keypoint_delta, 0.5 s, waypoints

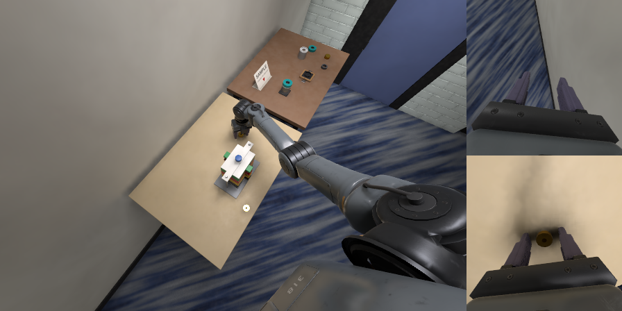R 42 856 521, 0 100 0, 96 0 29, 54. L -674 602 -452, -51 76 -41, -62 0 78, 54. Base. Head -41 65. Camera 870, 0 91 42, 100 0 0

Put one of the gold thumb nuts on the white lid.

R500500500552499516448500484 L500499500500501500500501500
